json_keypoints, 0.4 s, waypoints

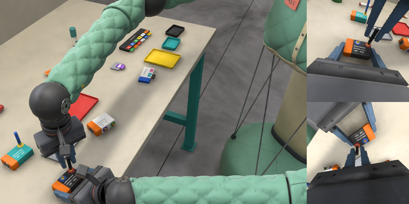R 1020 102 67, -1 0 -100, 99 17 -1, 16. L 1031 136 20, 45 -78 -44, -87 -50 0, 74. Camera 1069 692 761, -34 -66 -67, -89 46 0
{"right": {"points": [1021.0, 101.5, 186.7, 1002.2, 98.9, 66.8, 1038.0, 105.0, 66.6]}, "left": {"points": [977.2, 229.7, 72.5, 989.8, 112.8, 19.5, 1071.7, 159.7, 19.6]}}

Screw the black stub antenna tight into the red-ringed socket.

{"right": {"points": [1021.4, 101.3, 186.8, 1010.3, 86.3, 66.9, 1030.1, 116.9, 66.7]}, "left": {"points": [977.2, 229.7, 72.4, 994.2, 115.4, 19.3, 1067.4, 157.3, 19.6]}}
